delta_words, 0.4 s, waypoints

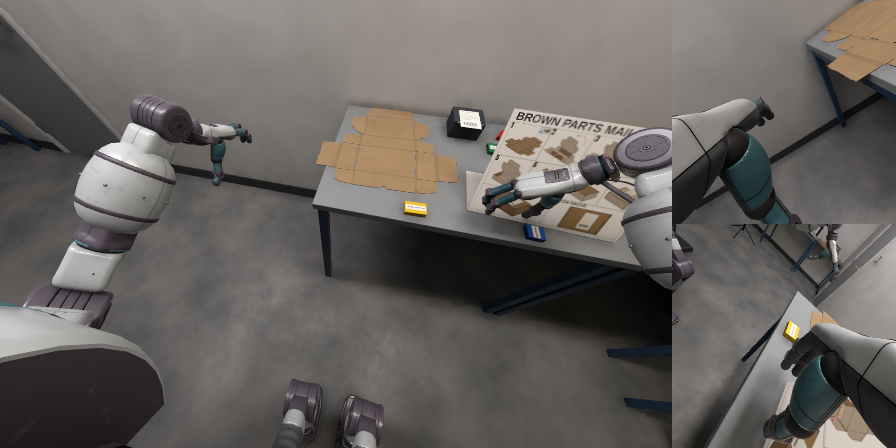R 488 512 377, 3 99 12, -97 0 22, 79, tips 21 7 154, 30 106 155, 5 106 155. L -331 510 565, 0 100 0, -23 0 -97, 119, tips 21 45 130, 30 -160 130, 6 -160 131. Base. Camera 1379, 0 84 54, 100 0 0

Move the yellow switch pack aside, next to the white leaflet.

R left 112 up 9 away 30 ccw 1 open 33t500483500i500517500m500518500 L right 0 tipaway 0t500500500i500500500m500500501 B500500500
